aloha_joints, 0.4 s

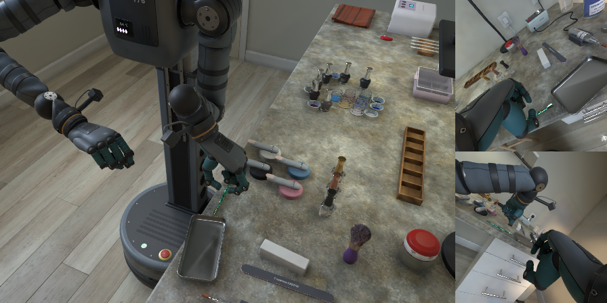R joints 67 37 -105 112 -34 -1 95, 340 97 62, 10 56 -82, 14 81 57, 6, tips 18 32 106, 18 62 108, 6 43 74, -10 40 66, -21 39 60. L joints -5 -4 8 138 -45 -115 61, 282 312 37, 9 0 -100, 6 -100 0, 5, tips 17 -32 106, 18 -62 108, 6 -43 74, -10 -40 66, -22 -40 59. Torso joints 664. Camera 806 523 639, -70 -28 -65, -40 92 4
[-0.086, -0.072, 0.140, 2.407, -0.780, -2.010, 1.057, 0.06, 0.017, -0.032, 0.106, 0.018, -0.062, 0.108, 0.006, -0.043, 0.074, -0.010, -0.040, 0.066, -0.022, -0.040, 0.059, 1.171, 0.652, -1.826, 1.951, -0.590, -0.024, 1.664, 0.06, 0.018, 0.032, 0.106, 0.018, 0.062, 0.108, 0.006, 0.043, 0.074, -0.010, 0.040, 0.066, -0.021, 0.039, 0.060, 0.664]

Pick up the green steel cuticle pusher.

[-0.034, 0.002, 0.242, 2.469, -0.611, -1.999, 0.776, 0.06, 0.017, -0.032, 0.107, 0.018, -0.062, 0.108, 0.006, -0.043, 0.075, -0.010, -0.040, 0.067, -0.021, -0.039, 0.060, 1.171, 0.652, -1.826, 1.952, -0.591, -0.025, 1.664, 0.06, 0.018, 0.032, 0.107, 0.018, 0.062, 0.108, 0.006, 0.044, 0.074, -0.010, 0.040, 0.067, -0.021, 0.039, 0.059, 0.664]
